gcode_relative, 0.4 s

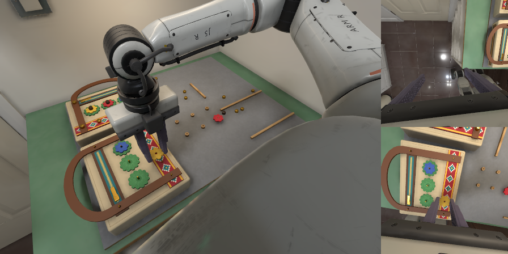R 381 -158 103, 0 -1 -100, -11 -99 1, 32. L 380 300 247, 0 0 -100, 0 -100 0, 128. Base. Head -41 48. Camera 129 -52 488, 50 -44 -75, -66 -75 0

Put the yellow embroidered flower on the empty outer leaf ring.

T1 G91 G1 X-11.2 Y58.4 Z-7.1 A0.2 B-0.3 C19.4 S0.0
